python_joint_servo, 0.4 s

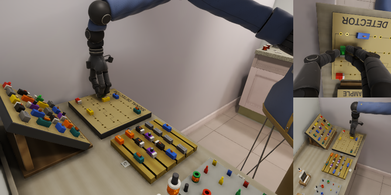R joints 111 19 -125 74 -69 29 6, 931 -152 834, -3 3 -100, -74 67 4, 15, tips 0 -18 175, 15 20 178, -15 19 177. Torso joints 525. Base. Camera 667 664 1261, 4 -88 -47, -99 -8 7
arm.servo_j([1.943, 0.336, -2.179, 1.290, -1.197, 0.505, 0.103])
arm.gripper.move(0.015)
arm.move_thumb(0.000, -0.018, 0.175)
arm.move_index(0.015, 0.020, 0.178)
arm.move_middle(-0.015, 0.019, 0.177)
torso.move(0.525)
base.move(0.000, 0.000, 0.000)

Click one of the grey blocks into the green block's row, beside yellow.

arm.servo_j([1.976, 0.339, -2.165, 1.318, -1.218, 0.518, 0.082])
arm.gripper.move(0.019)
arm.move_thumb(0.000, -0.022, 0.176)
arm.move_middle(-0.015, 0.020, 0.178)
